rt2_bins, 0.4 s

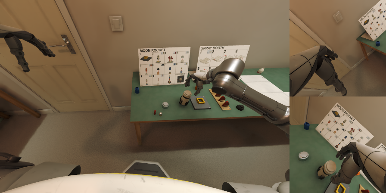R 588 -248 160, 0 0 -100, 92 39 0, 65, tips 12 10 134, 25 92 135, 6 92 135, -11 44 72. L 470 481 383, 0 0 -100, -100 0 0, 104, tips 9 10 133, 25 -112 135, 7 -113 135, -11 -113 131. Base. Camera 131 8 592, 65 6 -76, 9 -100 0

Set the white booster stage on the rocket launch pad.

0 129 134 100 128 128 128 93 128 128 128 128 128 128 128 128 128 128 128 128 128 128 128 128 128 128 0 128 128 128 128 128 128 128 128 128 128 128 128 128 128 128
